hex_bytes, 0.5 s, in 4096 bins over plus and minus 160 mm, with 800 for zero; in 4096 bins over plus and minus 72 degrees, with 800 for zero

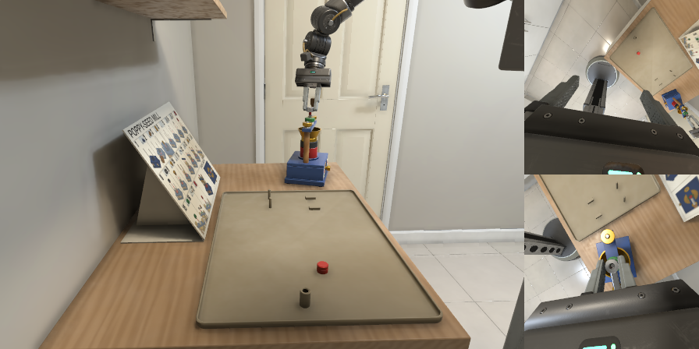R 155 171 1124, -12 91 -40, -96 0 27, 23. L 240 -157 423, 0 100 0, -51 0 86, 110. Base. Camera 1275, 0 34 94, 100 1 0

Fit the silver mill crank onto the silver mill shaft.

7A08078F3800800800E68800800800800800800000800800800
